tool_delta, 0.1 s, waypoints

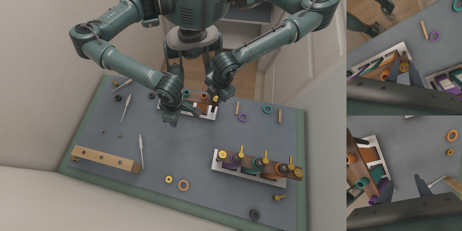R -45 603 252, 0 100 0, -26 0 -97, 54. L 120 633 343, 1 100 0, 58 0 -81, 25. Base. Camera 783, -8 91 40, 100 9 0

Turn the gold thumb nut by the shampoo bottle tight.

R500500500500500500500 L499500499501500558495 B500499500
